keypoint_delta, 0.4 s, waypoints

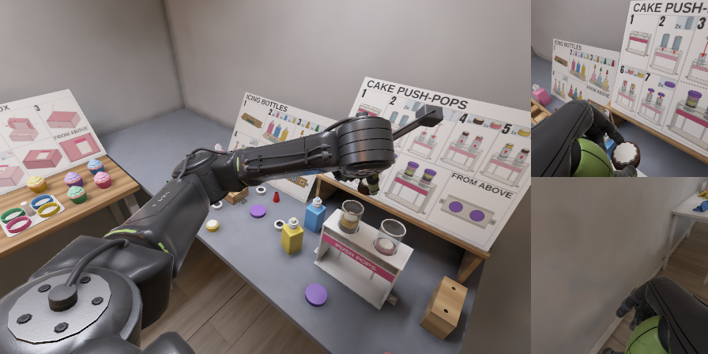R 668 366 -18, 24 80 56, 92 0 -40, 26, tips 15 18 124, 15 75 126, 6 43 74, -10 40 66, -21 39 59. L 210 338 417, 46 88 11, 22 1 -98, 17, tips 15 -24 124, 15 -67 125, 7 -44 66, -10 -41 59, -22 -40 54. Base. Head 42 38. Camera 1414, 0 61 79, 100 0 0

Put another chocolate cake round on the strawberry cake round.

R500500500t500499500i500500500m499500500l500500500 L511525455495500512502501483t501494499i501505499m500500500r500500500l500500500 B500500500 E499500
